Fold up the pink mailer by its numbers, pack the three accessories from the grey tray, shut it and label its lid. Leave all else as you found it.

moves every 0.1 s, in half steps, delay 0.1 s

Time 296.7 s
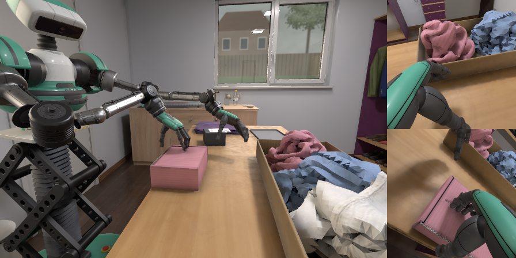C512 R478559452492599506599509488078t515500624i521593626m504593625r488594621l473594608e408524384 L538556461497585447400502509096t515512623i521395624m504394625r488393621l472396602e440510528

R502470501m501510501 L448486557517508497500t500488501i500515501m500512500r500512500l501509505e479488588
R499450502500500500500m500499500 L430478572521512498500t500487500i500512500m500512500r500512500l501509504e469478603
R494438490499498497500m499492499 L420472578526514498500t499488500i500512500m500512500r500512500l501510504
R487442473m499491499 L415474578526514498500t499488500i500511500m500512500r500512500l500508502
R478460437499496497500m499494499 L418476577526514498500t500487500i500512500m500512500r500512500l500511501
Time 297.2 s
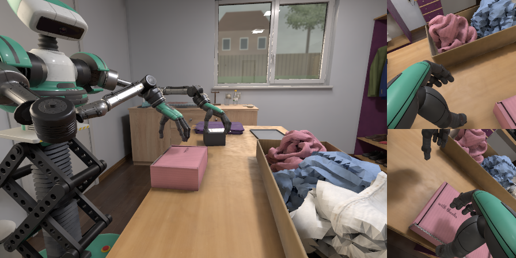C512 R477549451492600505599509489081t515500624i521593626m505600626r488594621l473594608e409521384 L524552477496593462402502517069t515496624i521415625m504410625r488410622l473407608e433507551

R471482407498492499500 L421476576526514498500t500488500i500512500m500512500r500512500l500512500
R465496388498490499500e439496404 L421476574524514497500t500490500i500511500m500512500r500512500l500511500
R462498382499490497500e425492401 L421478574524514497500t500491500i500505500m500511500r500511500l500511500
R458500380498492499500e414488404 L424478573525514495500t500492500i500503500m500506500r500505500l500505500
R458502380498492499500 L428478571522514496500t500497500m500504500r500503500l500504500
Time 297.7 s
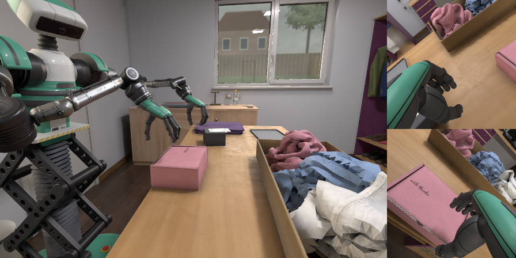C512 R468544423495600503600505496078t515500624i521593626m504594625r488594621l473594608e396519362 L500545500498599487405501530032t515478624i521432626m504430626r488430622l473427609e418499572

R462502382498490499500 L442484556517510497500m500501500l500502500
R463500384498490499500 L460490538513506497500t501497499i500503499m500502499
R463502384499492497500 L481494519507504499500t500498500i501500500m501500500
R463502384499492497500
R462502386498492499500
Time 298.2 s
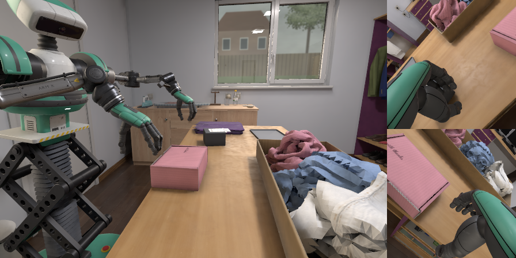C512 R457544392497600501600503505078t515500624i521593626m504594625r488594621l473594608e369511342 L489542512500600500407501537026t515473624i521434625m504433625r488432622l473430609e405492581

R464500387498492499500
R464500387499492497500 Lm499500500
R463500393499492497500
R471500416
R480500443498498499500
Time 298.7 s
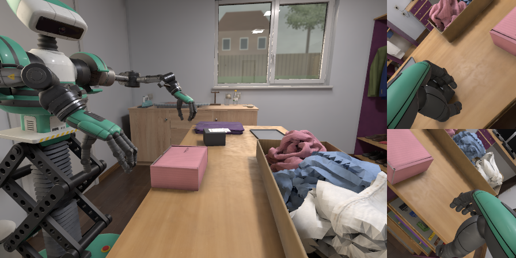C512 R448544362500600500599500513078t515500624i521593626m504594625r488594621l473594607e345491335 L489542512500600500407500537026t515474624i521433625m504432625r488432622l473430609e405492581

R490502470
hold
R500500500
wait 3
L498498499
L497496501
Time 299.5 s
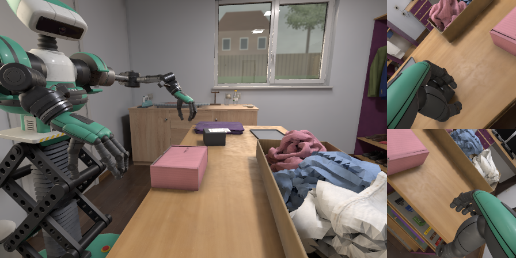C512 R446544357500600500599500514078t515500624i521593626m504594625r488594621l473594607e341485335 L489542512500600500407500537026t515474624i521433625m504432625r488432622l473430609e405492581

R500500500
hold
hold
B501502497
B504508487
B508518472
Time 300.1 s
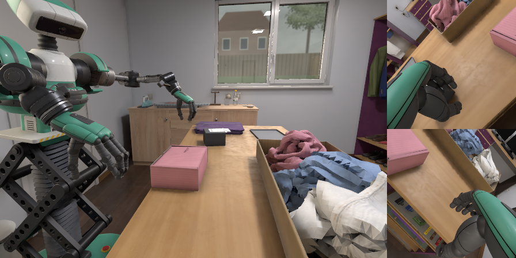C512 R446544357500600500599500513078t515500624i521593626m504594625r488594621l473594607e341485335 L489541511500600500407500537026t515474624i521433625m504432625r488432622l473430609e406492582

B512527456
B516535444
B519540436
L502502501 B521543432
B521543430
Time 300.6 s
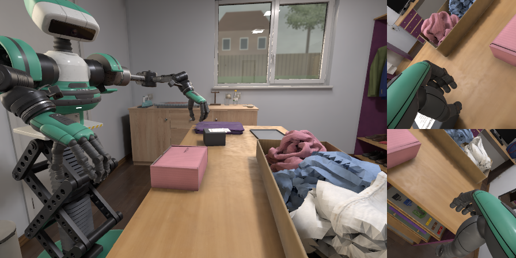C512 R436544356500600500600500496078t515500624i521593626m504594625r488594621l473594607e329485352 L506541501500600499415500553026t515474624i521433625m504432625r488432622l473430609e436492584

B520541433
B518536440
B514530450
B510522463
B506513479
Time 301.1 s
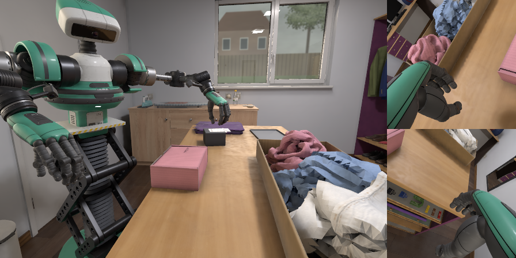C512 R425544356500600500596500473078t515500624i521593626m504594625r488594621l473594607e319485378 L526542481499600499430500571026t515474624i521433625m504432625r488432622l473430609e477492578

hold
hold
hold
hold
hold
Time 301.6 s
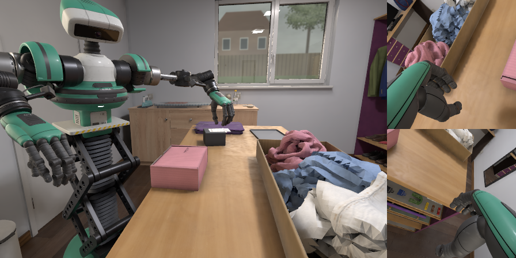C512 R422544356500600500595500469078t515500624i521593626m504594625r488594621l473594607e318485382 L527541477500600500432500574026t515474624i521433625m504432625r488432622l473430609e483492576

L511502519504492506500
L520502540508484511500
L532502566513474518500
L541504586518466527500
L546506598520462531500
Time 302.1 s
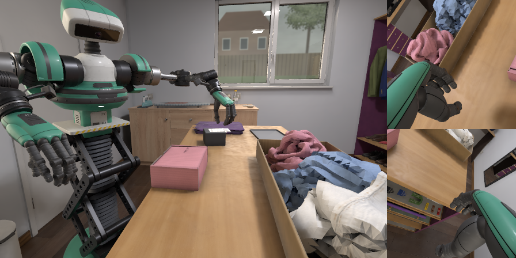C512 R422544356500600500595500469078t515500624i521593626m504594625r488594621l473594607e318485382 L532542485492600505425490565026t515474624i521433625m504432625r488432622l473430609e482491577

L550506600520460531500
L550506600518460531500
L548508599515462532500
L546508598512462533500
L547508596510462534500
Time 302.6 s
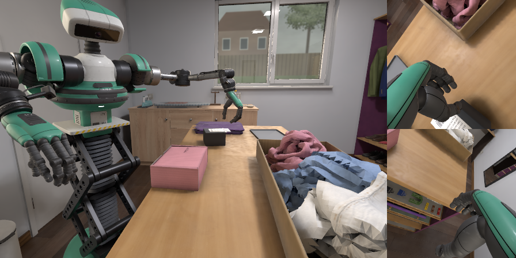C512 R422544356500600500595500469078t515500624i521593626m504594625r488594621l473594607e318485382 L544544513459590512415457530026t515474624i521433625m504432625r488432622l473430609e483491576

L547508596508462533500
L544508590506464532500
L533506571505472525500e525500455
L523504548503482517500
L512500524503490508500
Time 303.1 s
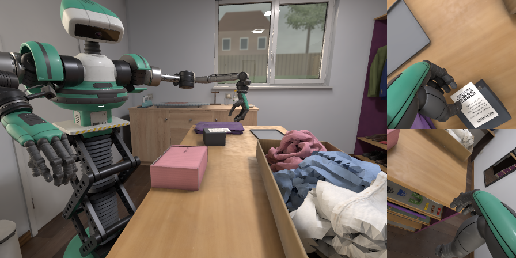C512 R422544356500600500595500469078t515500624i521593626m504594625r488594621l473594607e318485382 L554546537432573498427432500026t515474624i521433625m504432625r488432622l473430609e489493566

L503500508
hold
hold
L501516498
L500532496
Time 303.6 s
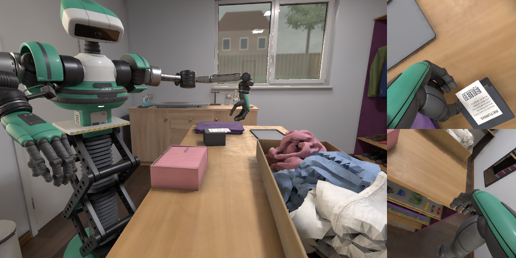C512 R422544356500600500595500469078t515500624i521593626m504594625r488594621l473594607e318485382 L556545540429570496430429496026t515474624i521433625m504432625r488432622l473430609e491493563

L499552493501502498500
L497564492
L487560491
L477544493
L470524498
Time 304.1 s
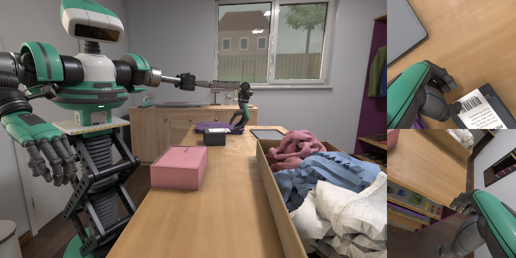C512 R422544356500600500595500469078t515500624i521593626m504594625r488594621l473594607e318485382 L554559538430571497429429496026t515474624i521433625m504432625r488432622l473430609e490497563

L467508499
L471500499
L480500499
L489500499
hold
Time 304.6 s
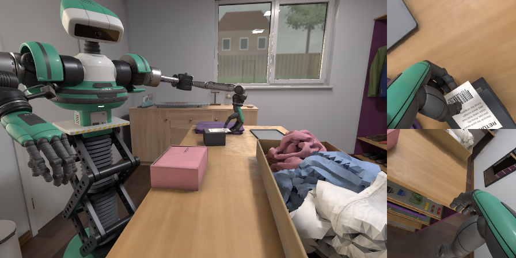C512 R422544356500600500595500469078t515500624i521593626m504594625r488594621l473594607e318485382 L547562537430571497429430496026t515474624i521433625m504432625r488432622l473430609e486497571

hold
hold
L500498500t500495500i500505500m500505500r500505500l500505500
hold
Lt500495500i499506500m500506500r500505500l500505500
Lt500495500i500506500m500506500r500505500l500505500
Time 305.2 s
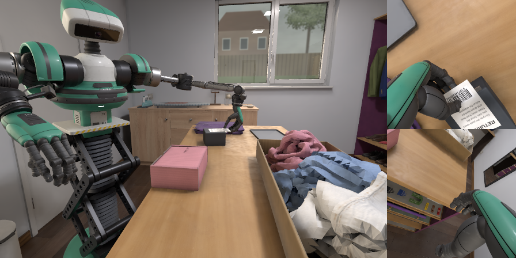C512 R422544356500600500595500469078t515500624i521593626m504594625r488594621l473594607e318485382 L547562537430571496429430496018t515469624i521437626m504437626r488436622l473434609e486497571

Lt500496500i500506500m500506500r500505500l500505500
Lt500496500i500506500m500506500r500505500l500505500
Lt500495500i500506500m500506500r500505500l500505500
Lt500495500i500506500m500506500r500505500l500505500
Lt500495500r500505500l500505500
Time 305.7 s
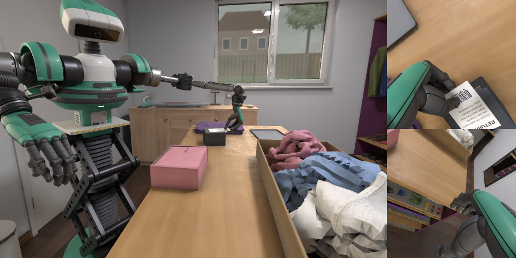C512 R422544356500600500595500469078t515500624i521593626m504594625r488594621l473594607e318485382 L547562537430571496429430496004t515464625i521445626m504446626r488444622l472442609e486497571

Lt500495498i499504498m501501499r500508500l500508500
Lt501488495i499507496m501501498
Lt502483493i499508496m501502498
Lt502485494m500503498
Lm500504498
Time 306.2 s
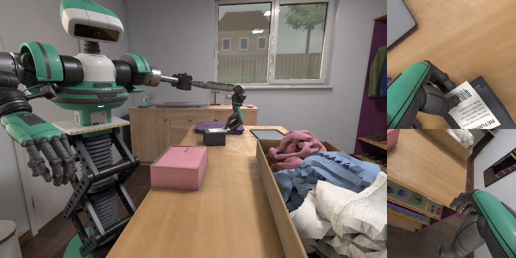C512 R422544356500600500595500469078t515500624i521593626m504594625r488594621l473594607e318485382 L546562537430571496429430496000t515461624i521448625m505448625r488452622l472450609e486497571

hold
hold
L504496502t502486495
L506492501
L511482501500500500500
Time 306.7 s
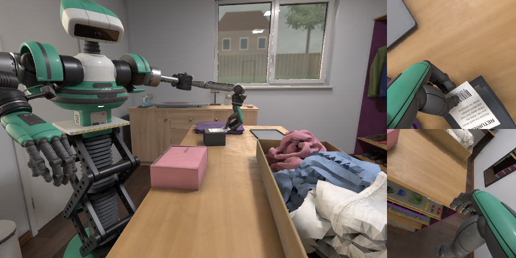C512 R422544356500600500595500469078t515500624i521593626m504594625r488594621l473594607e318485382 L546562537429571497429429496000t515461624i521449625m504448624r488452622l472450609e486497571

L515470501
L513462500
L513454502
L511442501
L511436501
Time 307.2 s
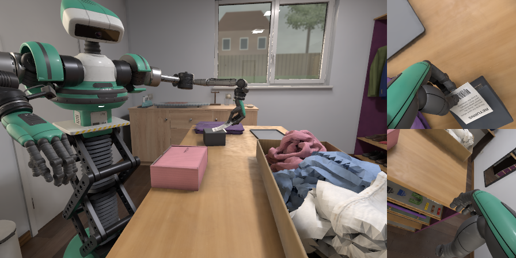C512 R422544356500600500595500469078t515500624i521593626m504594625r488594621l473594607e318485382 L550554537429571497429429496000t515459623i521448625m504448625r488452622l472450609e487495569

L511428501
L508424497
L498430481500502500500
L485442459500504500500
L466460431502506501500e501490498
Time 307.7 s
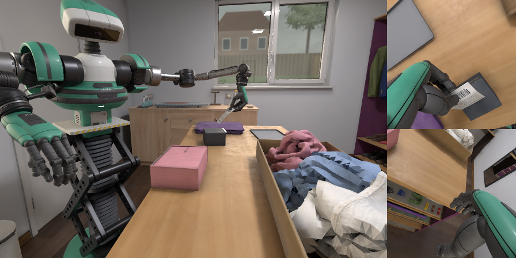C512 R422544356500600500595500469078t515500624i521593626m504594625r488594621l473594607e318485382 L551533535430571497429430497000t515459623i521448625m504448625r488452622l472450609e489491566

L451476407501506503500e502494496
L445486397499506502500
L444488395500508500500
L444488395500508500500
L444486395499506502500
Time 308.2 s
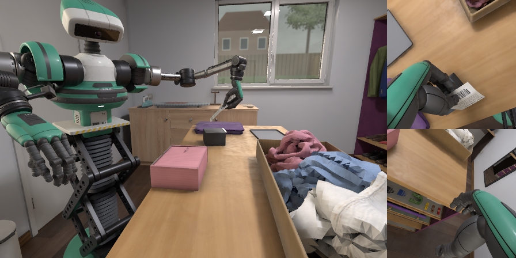C512 R422544356500600500595500469078t515500624i521593626m504594625r488594621l473594607e318485382 L538527509430571502429430501000t515459623i521448625m504448625r488452622l472450609e490491564

L444486395499506502500
L446486396500506500500e518502451
L446488396500508500500e518494447
L446488396499508502500e517488441
L445492397499506502500e514482442
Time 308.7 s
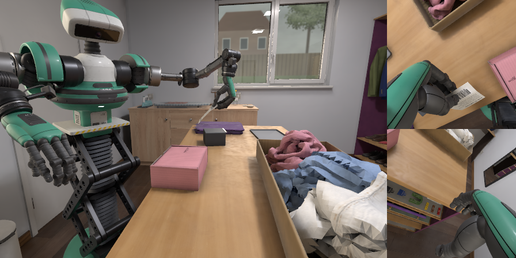C512 R422544356500600500595500469078t515500624i521593626m504594625r488594621l473594607e318485382 L522524480430571507429429506000t515459623i521448625m504448625r488452622l472450609e495492552

L445498402500504500500e511486438
L445510409500504500500e508496441
L446518412498504499500
L447524415498504499500t501489496m500504498
L448526417499504502500
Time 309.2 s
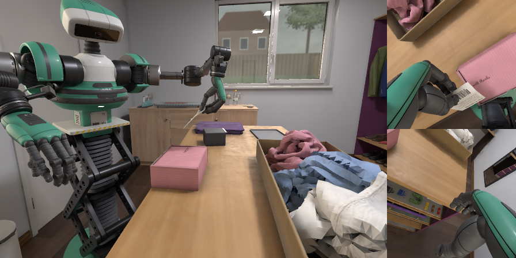C512 R422544356500600500595500469078t515500624i521593626m504594625r488594621l473594607e318485382 L507526454430571510430430509000t515459623i521448625m504448625r488452622l472450609e498489535

L448526417499504502500
L448528417500504500500
L448526417498504499500
L450524423498504499500e484504431
L461520440e485500445
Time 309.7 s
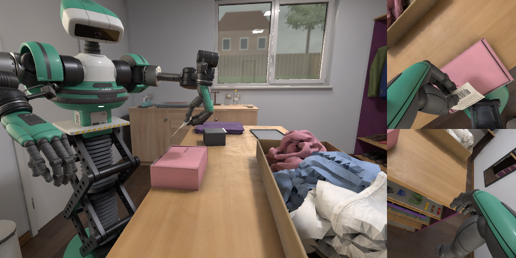C512 R422544356500600500595500469078t515500624i521593626m504594625r488594621l473594607e318485382 L494533434430570513431429512000t515459623i521448625m504448625r488452622l472450609e496493515

L474512459500502500500
L486506479
hold
hold
L501500503
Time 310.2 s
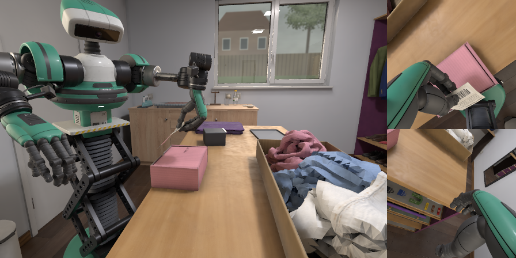C512 R422544356500600500595500469078t515500624i521593626m504594625r488594621l473594607e318485382 L487536424430570514431429513000t515459623i521448625m504448625r488452622l472450609e493493506

hold
L503506499
L504514497498498499500
L505524496498496499500
L507532495500496500500
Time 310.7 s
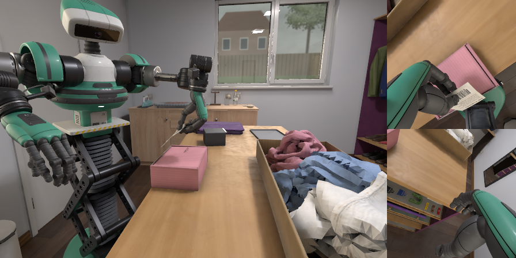C512 R422544356500600500595500469078t515500624i521593626m504594625r488594621l473594607e318485382 L488538424431571513431429513000t515459623i521448625m504448625r488452622l472450609e493494506

L508534493500496500500
L506536492499496497500
L508534493499496493500
L513532493498498486500
L513528497496500473500
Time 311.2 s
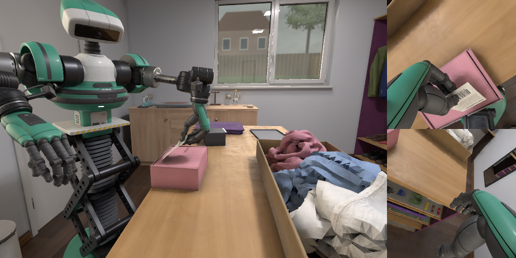C512 R422544356500600500595500469078t515500624i521593626m504594625r488594621l473594607e318485382 L490547422432572511429431511000t515459623i521448625m504448625r488452622l472450609e492498505

L510526498492500462500
L504520500492500453500e508490520
L497516501492500449500e506486514
L493512501492498449500
L490512502492498449500
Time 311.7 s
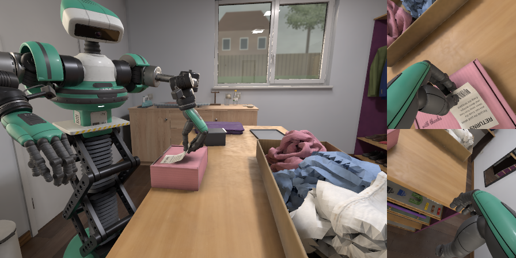C512 R422544356500600500595500469078t515500624i521593626m504594625r488594621l473594607e318485382 L493554421466594505407466515000t515459623i521448625m504448625r488452622l472450609e494497508

L487512503492500449500
L486510502493500452500
L488508501495500461500
L490508502497500476500
L496508500499500488500
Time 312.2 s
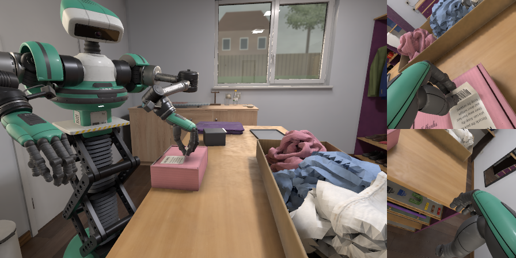C512 R422544356500600500595500469078t515500624i521593626m504594625r488594621l473594607e318485382 L491557421507600498401508515000t515459623i521448625m504448625r488452622l472450609e493496506

hold
hold
L502506501501502498500t501492497i500504498
L502506501501502494500t500498499i500502499m500502499
L499512502499502493500t500501500i499500500m500499500r500499500l500499500
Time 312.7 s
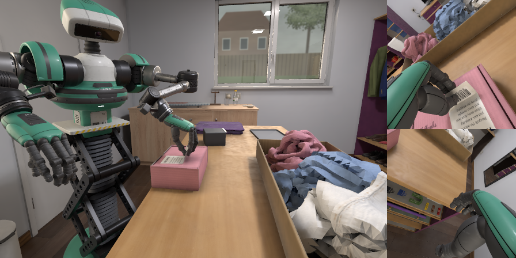C512 R422544356500600500595500469078t515500624i521593626m504594625r488594621l473594607e318485382 L491557421513599497402513516000t515459623i521447625m504447625r488452622l472450609e493496505

L495518502499502493500t500502500i500499500m500499500r500498500l500498500e498500495
L495522502501502494500t500502501i500499500m500498500r500497500l500497500
L495526502503502495500t500503501i500498500m500498500r500497500l500497500
L495524502501504494500t500507500i500496499m500493499r500493500l499493500
L496520503501504494500t501515501i500491499m500488500r500485500l500483500
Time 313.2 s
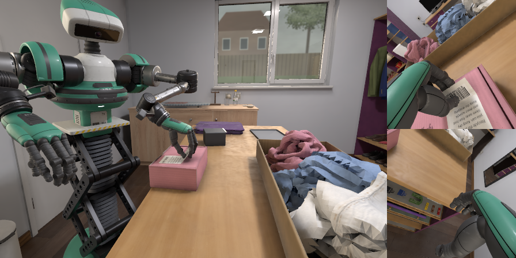C512 R422544356500600500595500469078t515500624i521593626m504594625r488594621l473594607e318485382 L491559421520598495404520517005t514462623i521440626m504444625r488450622l472448609e492497504

L502516501t501523500i500487498m500485500r500482500l500480500
L506512501t501532500i500481498m500484500r500481500l500479500
L509508500t502541500i500474498m500483500r500481500l499480500
L512506499t502544500i500468498m500486500l501489500
L507512499t502541498i500489501r500489500
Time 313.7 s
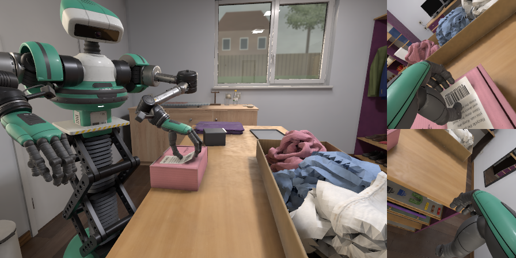C512 R422544356500600500595500469078t515500624i521593626m504594625r488594621l473594607e318485382 L492559421523597494405524519048t516481621i521416623m504421625r488422622l471417610e492497504

L504514502t501534497i500502502l501497499
L502518501t502529496i500508502
L502520501t500519497l500497500
L504520502t500513498i500502501
L504520502t500506499
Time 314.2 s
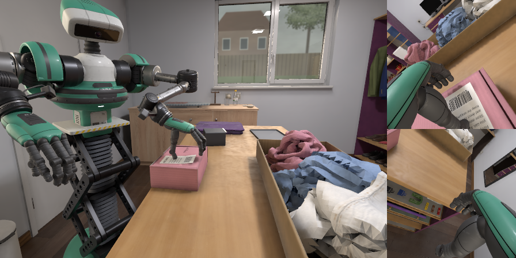C512 R422544356500600500595500469078t515500624i521593626m504594625r488594621l473594607e318485382 L494558420521598494404522519078t517507621i521414625m504415625r488414622l472411609e492496505

L504518502t499500499
L505518503t499496500
L507516504
L510514503t498495501
L511514501t497494501
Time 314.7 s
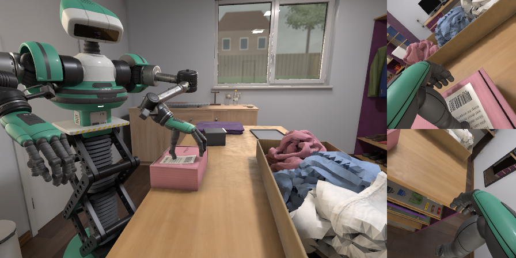C512 R422544356500600500595500469078t515500624i521593626m504594625r488594621l473594607e318485382 L494559420520598494404521519080t517509620i521414626m504415625r488414622l473412609e493496505

L511514501t496494501
Lt496493501
Lt496493501
Lt497493500
Lt497495500
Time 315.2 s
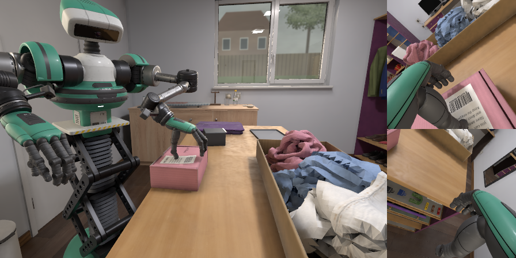C512 R422544356500600500595500469078t515500624i521593626m504594625r488594621l473594607e318485382 L495558420520598494404521519075t515504622i521414626m504415625r488414622l473412609e493496505

Lt498494500
Lt498494501
Lt498494501
Lt498494501
Lt500495501i500503499m500504500r500504500l500502500
L507510504t501489501i500508499m500509500r500509500l500508500
